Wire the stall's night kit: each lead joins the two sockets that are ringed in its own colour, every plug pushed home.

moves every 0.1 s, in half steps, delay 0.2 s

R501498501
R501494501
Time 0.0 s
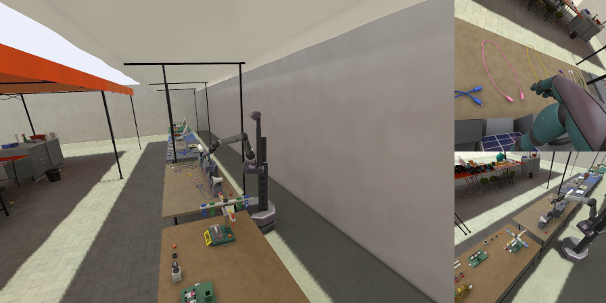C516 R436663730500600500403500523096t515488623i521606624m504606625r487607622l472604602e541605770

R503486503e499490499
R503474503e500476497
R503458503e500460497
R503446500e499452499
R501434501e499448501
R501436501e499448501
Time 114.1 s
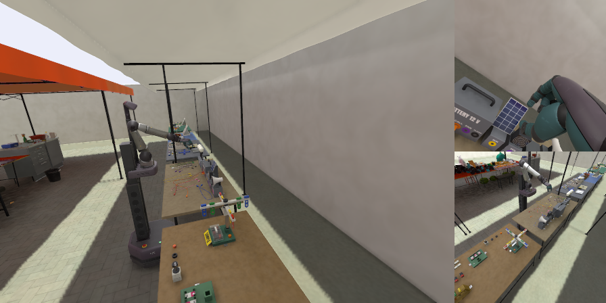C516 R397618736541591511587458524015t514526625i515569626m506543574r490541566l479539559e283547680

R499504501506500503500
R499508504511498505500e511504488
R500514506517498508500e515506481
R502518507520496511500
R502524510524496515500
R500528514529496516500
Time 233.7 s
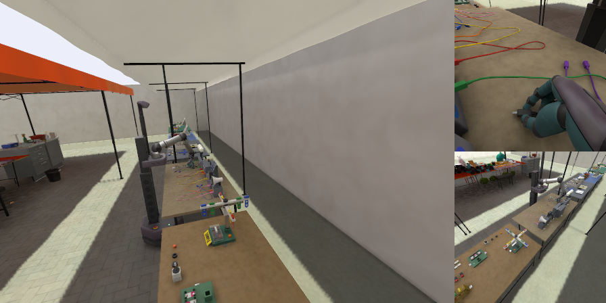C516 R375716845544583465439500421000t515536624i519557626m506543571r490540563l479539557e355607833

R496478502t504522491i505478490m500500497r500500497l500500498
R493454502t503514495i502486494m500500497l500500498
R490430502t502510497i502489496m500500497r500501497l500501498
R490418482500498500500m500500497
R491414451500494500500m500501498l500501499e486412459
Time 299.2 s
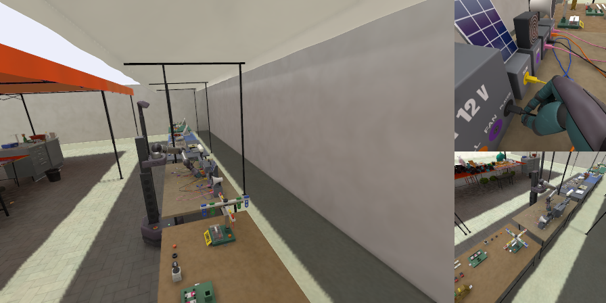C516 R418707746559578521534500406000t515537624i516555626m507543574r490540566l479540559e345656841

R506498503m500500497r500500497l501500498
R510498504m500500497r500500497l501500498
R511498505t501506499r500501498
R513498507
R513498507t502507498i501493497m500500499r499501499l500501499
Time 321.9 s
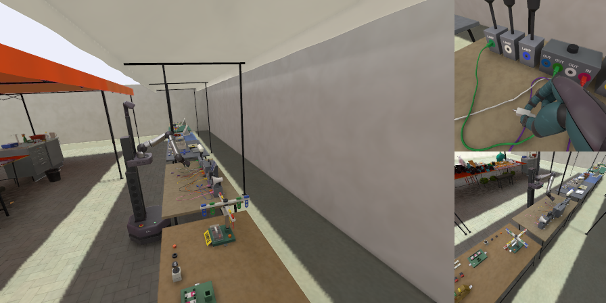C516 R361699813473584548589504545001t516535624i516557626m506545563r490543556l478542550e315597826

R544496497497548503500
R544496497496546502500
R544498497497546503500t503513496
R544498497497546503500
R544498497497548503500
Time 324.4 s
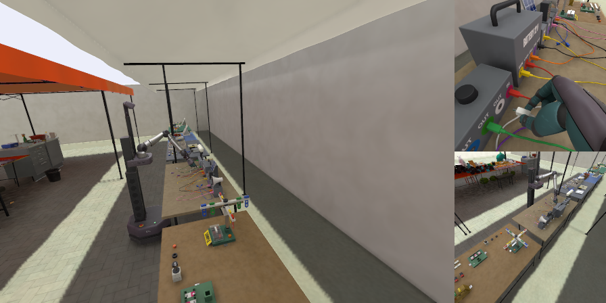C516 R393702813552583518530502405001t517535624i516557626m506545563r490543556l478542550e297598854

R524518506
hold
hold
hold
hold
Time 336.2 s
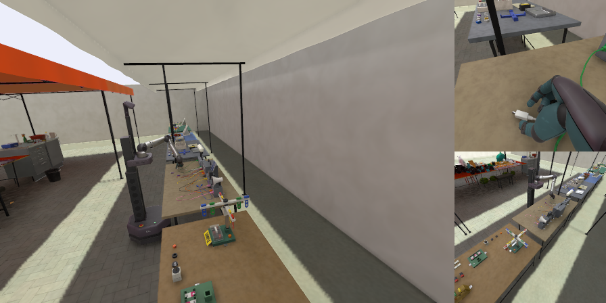C516 R320713851444580522536500593015t515526625i515569626m506544574r490541566l479539559e297616860

hold
R499502499
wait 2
Rt499505500i500494500
hold
Rt499506500i500493500
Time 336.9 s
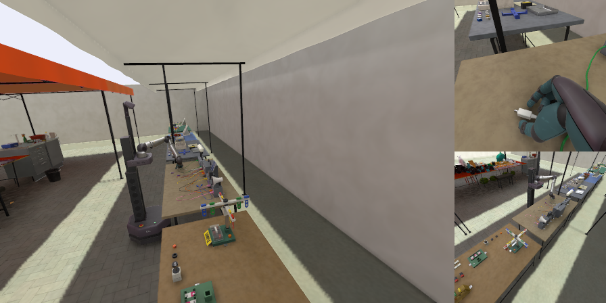C516 R319716852443580521535500594015t516526625i515568626m506544574r490541566l479539559e297617860

Rt499505500i500493500
Rt499505500i501493500
Rt499506499i501492499
Rt499506499i501492499
Rt499507498i501493498
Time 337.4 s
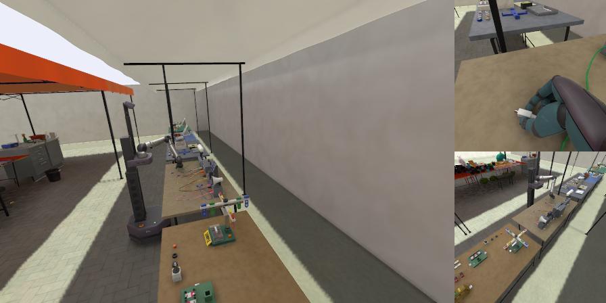C516 R319716852443580521535500594003t516533625i516559626m506544574r490541566l479539559e297617860

R499500499t500517494i503483493m500500497r500500498l500501498
Rt502527489i505475488r500500497l501500497
Rt502529487i505473486m500500497l501501497
Rt502525489i505476488m500500497r500500497l501501497
R500492497t500516494i503484493m500500497r500500497
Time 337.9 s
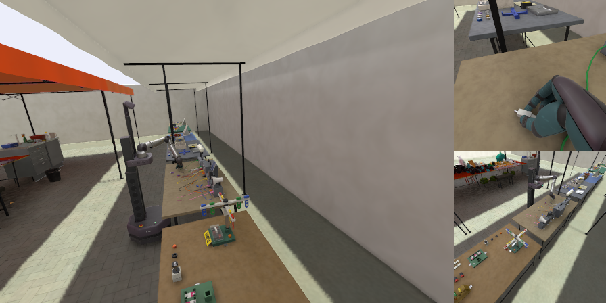C516 R319716852443580521535500594000t516535624i516556626m506544572r490541564l479539557e297617860

R503476497t500512496i502487495m500500497l500500498
R508454494m500500497r500500497l500500498e493474502
R513432493500502500500m500500497l500500498e489456500
R523424496500510500500m500500497r500501497l500501498e487450499
R538428503499524499500
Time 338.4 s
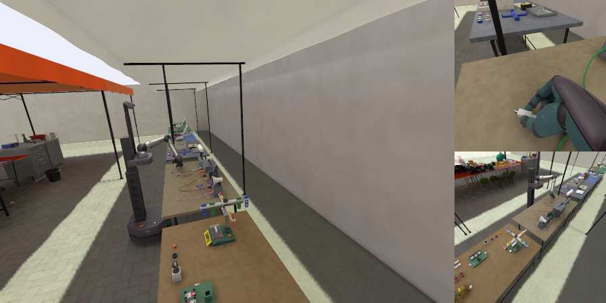C516 R320712852444580521535500594001t516534624i516556626m507544567r490541560l479540553e297615860

R548446510496536499500m500500497r500501498l500501499
R553466514496542499500
R553482517496544499500
R553492517496546499500m500501499r499501499l500501499e487484505
R554494518494546500500
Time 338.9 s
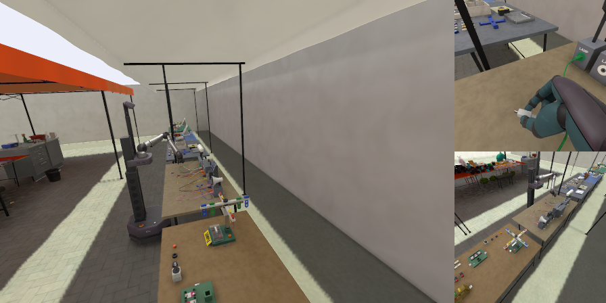C516 R329700854450581530553502584001t516534624i516556626m507544563r490542557l478541552e294604859

R551494518494548500500t501515495i502486494
R551494518494546500500t501513496i502487495r500501499
R550494517497548500500t502516495i503484494
R550494517497546500500t501513496i502487496e475484512
R550494517496546502500t501516495i503484494e472490515
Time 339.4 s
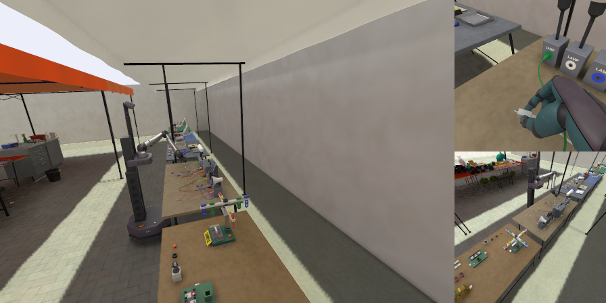C516 R341699859462582542579505561001t516534624i516556625m507545563r490543556l478542551e291600860

R551494515494546500500t501513496i502487495
R553492517494546500500t501514495i503485494
R551494515496548502500t501513496i502487495
R550494517496546502500
R549494516496546502500
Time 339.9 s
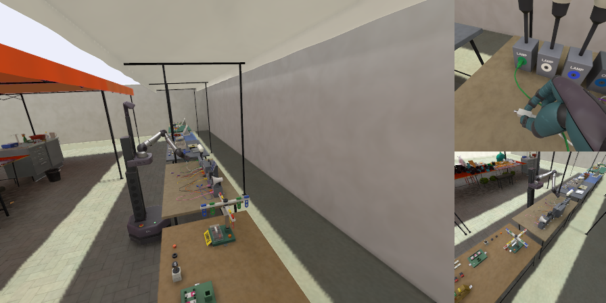C516 R353698863477583550595507531001t516534624i517556626m507545563r490543556l478542551e285597863

R547494517497546500500
R546494516499548501500t502516495i503484494e475498515
R544496514499548501500t502519493i503481492
R541496514499546501500t502522492i503479491
R537498513499546501500t501514496i502486495
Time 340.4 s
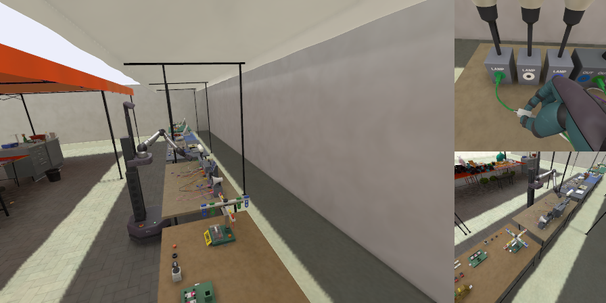C516 R364697867494584554599509497001t516535624i517556626m507545563r490543556l478542551e280595865

R533498512497546500500t501513496i502487495
R530498509499548499500
R524498509500548497500
R519500507500548497500
R513502507500546497500
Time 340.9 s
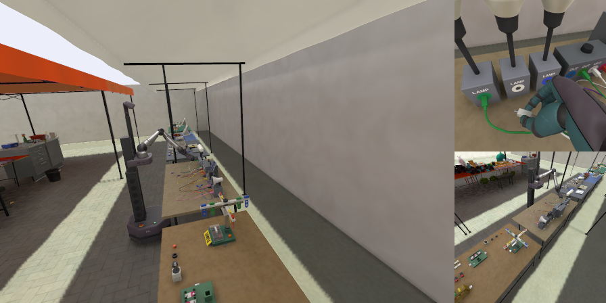C516 R373697870512585552592510463001t516535624i516557626m507545563r490543556l478542551e277593866

R510504504501546496500
R506504503500546494500
R500504503500546494500
R496506502500546492500
R492508500500546492500
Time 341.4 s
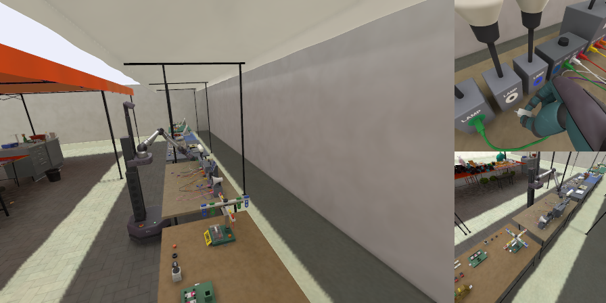C516 R376698871531584545575508434001t516535624i516557626m507545563r490543556l478542551e276591866

R490508499497546492500
R490508502497546492500e507516504
R492508500497546492500e518516498
R494510500497544492500e524522498
R506514503498538493500e531530496
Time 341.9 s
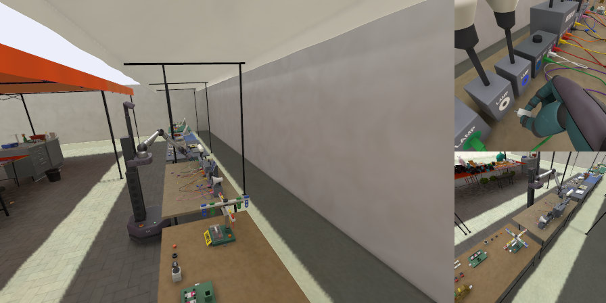C516 R375700871549582530548503413001t516535624i516557626m507545563r490543556l478542551e274594868

R521522506498528496500e544540492
R533526509500518497500e549544489
R536524509e544540489
R527518506
hold
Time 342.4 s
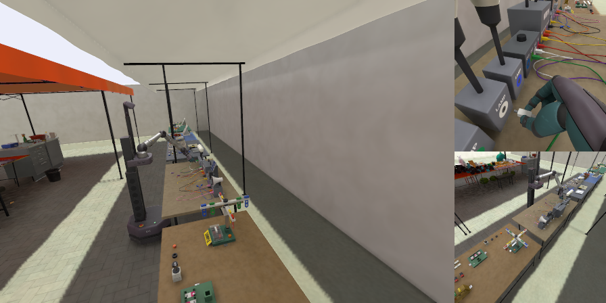C516 R379704872558580517527500404001t516535624i516557626m507545563r490543556l478542551e281601867

hold
hold
hold
R504500498500502500500
R508500500
R511500500
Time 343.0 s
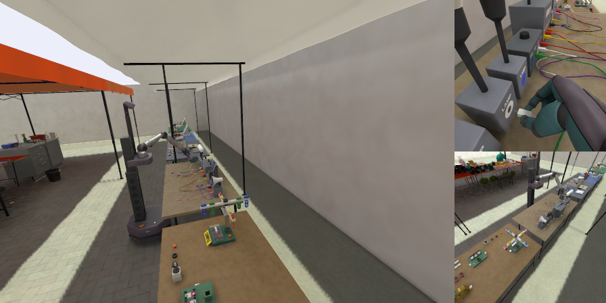C516 R382706873558580516527500404001t516535624i516557626m507545563r490543556l478542551e285604866

R510500501
R510498501
R510498501
R510498501
R509498503
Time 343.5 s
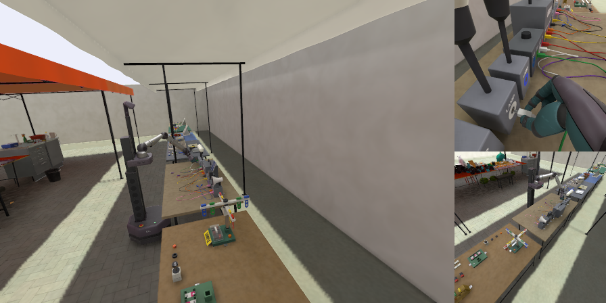C516 R384706874558580516526500403001t516535624i516557626m507545563r490543556l478542551e286606865

R510496504t503514495i503485494
R510496504t504517494i503482493
R510498504t505519493i504479491
Rt505521492i505476490
Rt504524490i505474488
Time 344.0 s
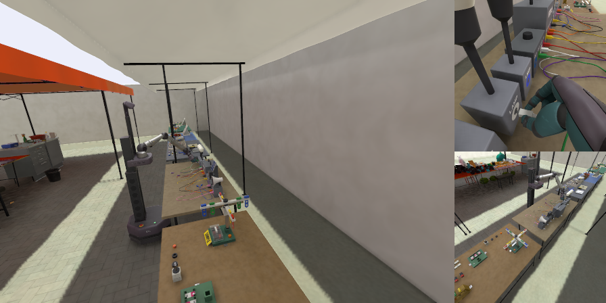C516 R385706874558580515525500403001t515536624i516557626m507545563r490543556l478542551e288607865

Rt505526489i506471486
hold
hold
R507498504t506528487i506470484
R510498507i506469484
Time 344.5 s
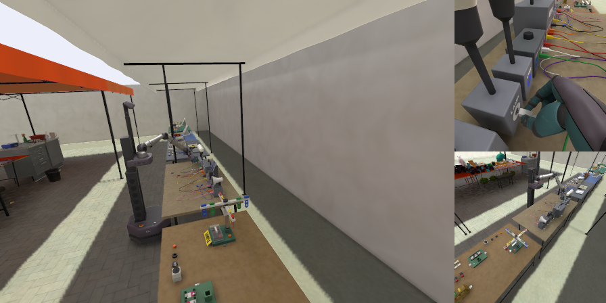C516 R386706874558580515525500403000t515536624i516557626m507545563r490543556l478542551e288607865

R514498508
R516498509
R516498509
R517498511
hold
Rt504528487
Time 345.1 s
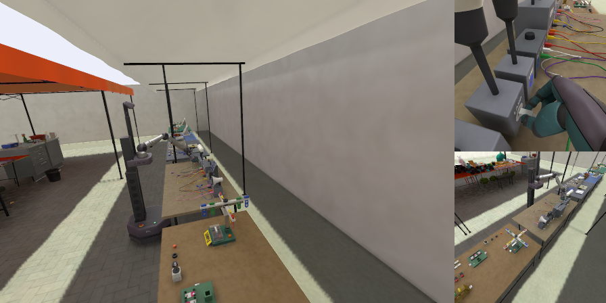C516 R387706875558580515525500403000t515537624i516557626m507545563r490543556l478542551e289608864

hold
hold
R503500500
R494500495
R493500493
hold
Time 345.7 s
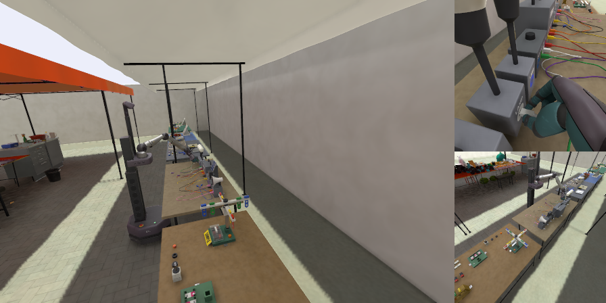C516 R387706875558580515525500403000t513537623i516558626m507545563r490543556l478542551e290608864

hold
R498500496
Rt502525489i505472486
Rt500517494i503479492m500500499
Rt500509497i501489496
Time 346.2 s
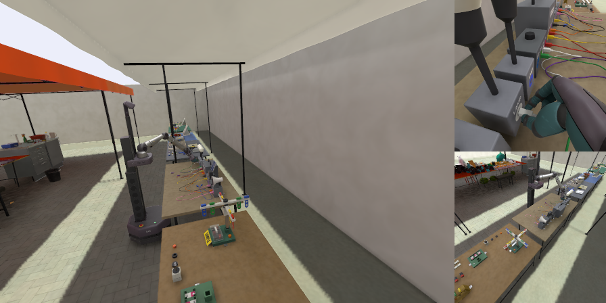C516 R387706875558580516526500403000t515537624i516557626m507545563r490543556l478542551e289607864

Rt500501500i501500500m500500501
Rt500499500i500502500m500500501
Rt500497500i500504500
Rt500491499i499511499m500500502r500499502l500499501
Rt500489499m500497504r500497503l501497503
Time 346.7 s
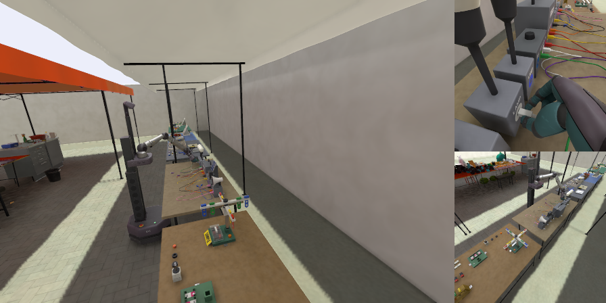C516 R387706874558580516526500403003t515534624i516559626m507545563r490543556l478542551e289607864

Rt500493500i499506500m500499504r500499505l500499504
Rt500498501m500499507r500499503l500499503
R494490497t500501501i500499500m499500506r500501505l501499506
R486478495m500500502r500499505
R478460488500496500500m500500502r500499505
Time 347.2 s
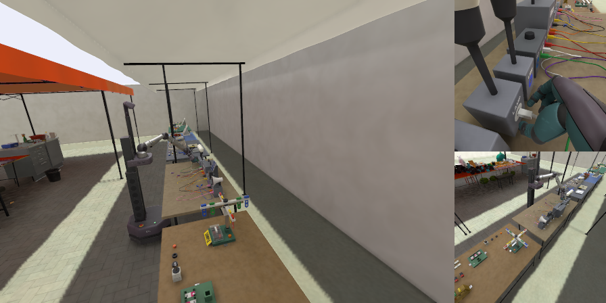C516 R387706874558580516526500403016t515525624i515569626m507543570r490541560l478540555e289607864

R474446481501490501500m500500502r500500502e469438498
R482442472503480503500r500500501
R499450463503468506500m500501502
R514460459504460507500
R523468455505454510500
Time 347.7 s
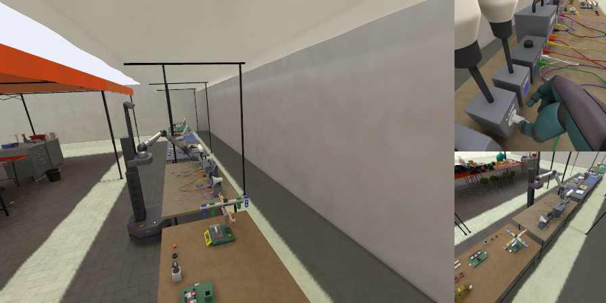C516 R383697872556580521533501406015t515525625i515568625m506543573r490540566l479539559e284597864

R524472457505452510500
R524474457505452510500
R521474457503452508500
R520474456502454510500
R516476454500452508500
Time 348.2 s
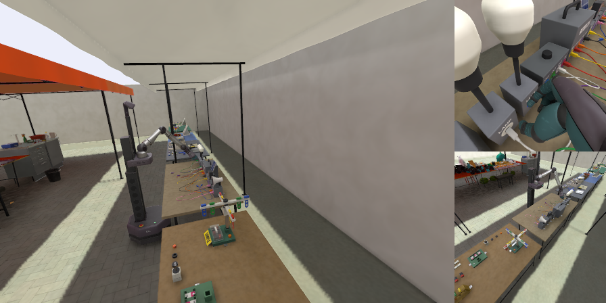C516 R388691864540583539562507422015t515525625i515568625m507544574r490540566l479539559e286585855

R513478452502452507500
R506482450500452506500e536474432
R500486448500452506500
R494488448500452503500
R487492444500452503500
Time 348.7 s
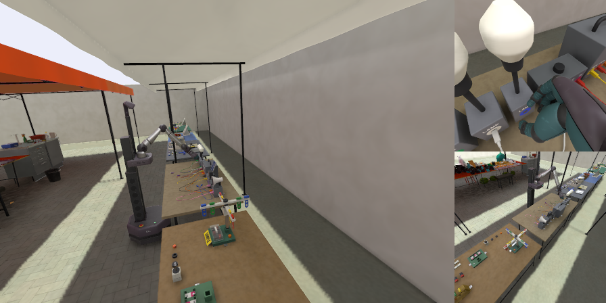C516 R390687855519584550585511448015t515525625i515568625m507544574r490540566l479539559e294578842

R480494443499452501500
R477496440500452500500
R471498437500452500500
R466502435501452499500
R460504435501452496500
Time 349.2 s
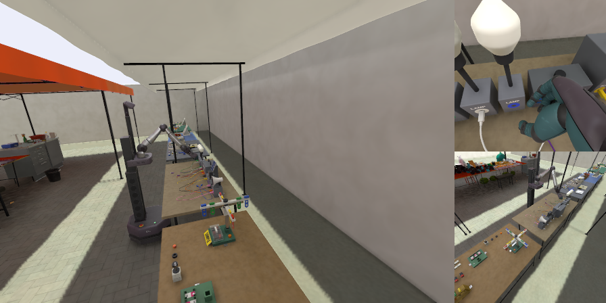C516 R386686843500585553597512481015t515525625i515568625m507544574r490540566l479539559e299575830

R456506433501452496500
R451508435501452496500
R450510434503452497500
R450510434504452496500e527520454
R451510435504454496500
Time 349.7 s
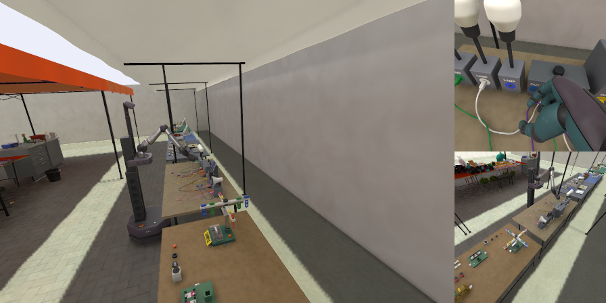C516 R377687829483585550598510516015t515525625i515568625m507544574r490540566l479539559e305576820

R454510438504454496500
R457512440504452498500
R460512443504452498500
R462512445504452498500
R464512447504452498500
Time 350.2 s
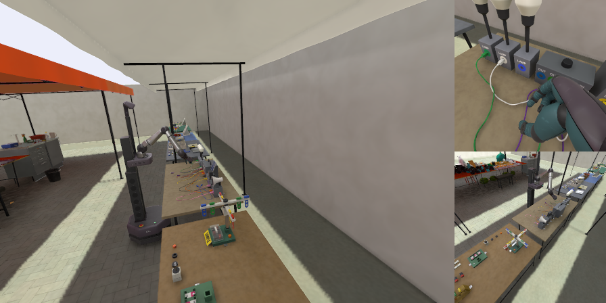C516 R367690816469584544587506549015t515525625i515568625m507544574r490540566l479539559e310580810

R467512450504452498500e527540471
R473512453503452500500
R475512454503452500500
R477512457503452500500
R480512460503452500500
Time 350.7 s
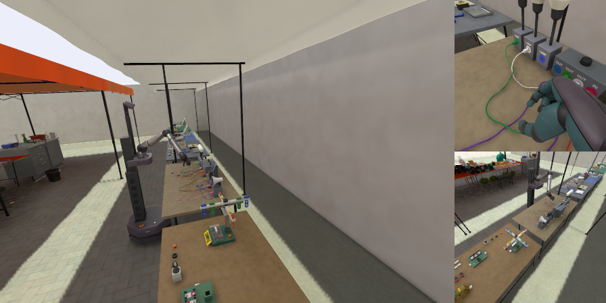C516 R360692804456584532564504577015t515525625i515568625m507544574r490540566l479539559e316587802

R483514462503452500500
R483514465503452500500
R485514466503452500500
R485514466503452500500e517548494
R486514465501452501500e514548500
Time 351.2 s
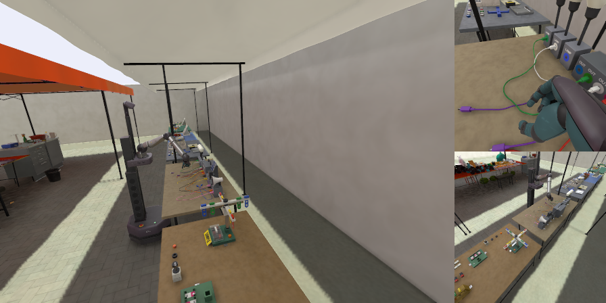C516 R356696795447583517533502594015t515525625i515568625m507544574r490540566l479539559e320596797

R486514465501454501500
R485522469501458501500
R481536474501464501500
R481546482501474501500
R483548489
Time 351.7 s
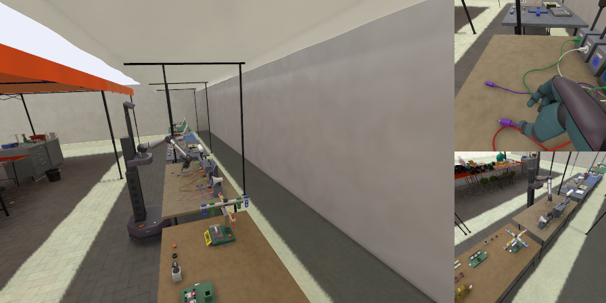C516 R353699788444583499500501600015t515525625i515568625m507544574r490540566l479539559e323605796

R489538495
hold
hold
hold
hold
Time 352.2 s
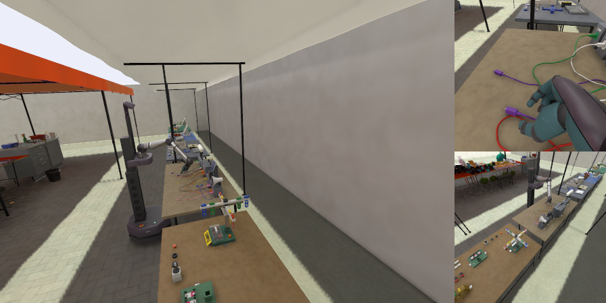C516 R350707785444583495491500600015t515525625i515568625m507544574r490540566l479539559e325612795

hold
R486506503
R475512506
R464520510501498499500
R459524511e498494520
R461528510e499500518
R468528505e502508513
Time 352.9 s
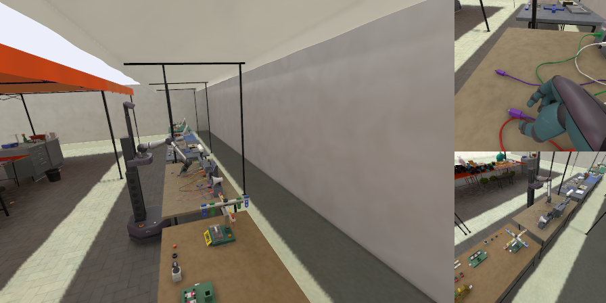C516 R346710787444583495491500600015t515525625i515568625m507544574r490540566l479539559e325611796

R479526502
R487522499
hold
hold
hold
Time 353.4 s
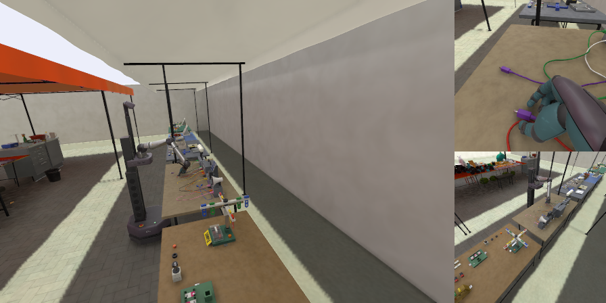C516 R341716788444583495491500600015t515525625i515568625m507544574r490540566l479539559e325612798

Rt500506500i500495500
R497498500
Ri500495500
R499496501t499505500i500495500
R504482501t499505500i500495500
R510468501t500505500i501495500
